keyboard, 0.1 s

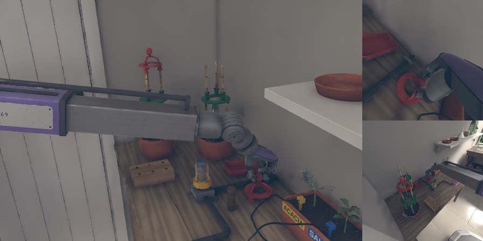R 210 567 914, 0 100 0, 88 0 47, 20, tips 15 29 122, 24 65 123, 6 64 123, -9 32 78, -18 32 70. Base. Camera 639, -2 37 93, 100 5 0

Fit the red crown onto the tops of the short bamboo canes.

> x6 middle 0 -1 0
